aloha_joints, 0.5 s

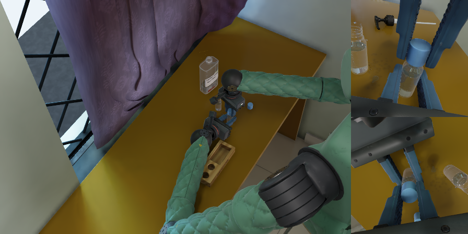R joints 30 26 -52 98 39 -97 135, 688 -85 80, 0 0 -100, 100 9 0, 22. L joints 26 27 -62 85 -69 26 -82, 689 -88 32, 22 -92 -31, -97 -23 0, 24. Torso joints 879. Base. Camera -254 763 1860, 49 -30 -82, -58 -81 -5
[0.458, 0.464, -1.075, 1.478, -1.206, 0.461, -1.433, 0.22, 0.530, 0.453, -0.904, 1.713, 0.683, -1.693, 2.351, 0.20, 0.879, 0.000, 0.000, 0.000]

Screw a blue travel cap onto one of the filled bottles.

[0.458, 0.463, -1.074, 1.476, -1.205, 0.462, -1.436, 0.00, 0.538, 0.457, -0.914, 1.713, 0.692, -1.690, 2.307, 0.33, 0.879, 0.000, 0.000, 0.000]
